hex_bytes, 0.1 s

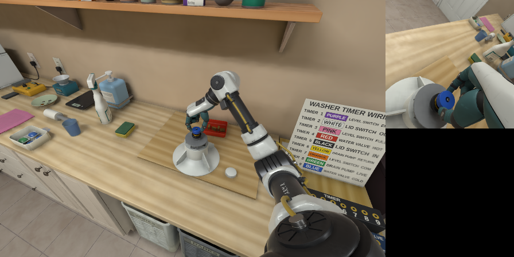R 15 455 534, 0 100 0, -100 0 1, 16, tips 15 25 124, 15 67 125, 7 45 62, -10 43 56, -22 42 51. Base. Head -35 40. Camera 1537, 0 65 76, 100 0 0

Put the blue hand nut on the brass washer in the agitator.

800800800800800800FDA7F48087F5800800800800800800800800800800800800800800800800800
